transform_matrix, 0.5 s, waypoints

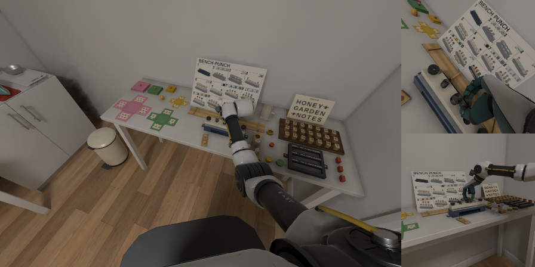R 650 -281 884, 3 -1 -100, 99 -17 3, 25, tips 16 27 124, 24 68 125, 6 66 125, -10 41 63, -21 40 57. Base. Camera 71 -16 1517, 63 -11 -77, -17 -99 0
matrix: 0.167 0.985 0.030 0.650 0.986 -0.167 -0.005 -0.281 0.000 0.030 -1.000 0.884; gripper: 0.025; thumb: 0.016 0.027 0.124; index: 0.024 0.068 0.125; middle: 0.006 0.066 0.125; ring: -0.010 0.041 0.063; little: -0.021 0.040 0.057
base: 0.000 0.000 0.000

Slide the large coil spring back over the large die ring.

matrix: 0.175 0.984 0.034 0.625 0.985 -0.175 -0.005 -0.298 0.001 0.034 -0.999 0.889; gripper: 0.010; thumb: 0.016 0.037 0.122; index: 0.023 0.063 0.124; middle: 0.006 0.061 0.124; ring: -0.010 0.041 0.059; little: -0.021 0.041 0.053
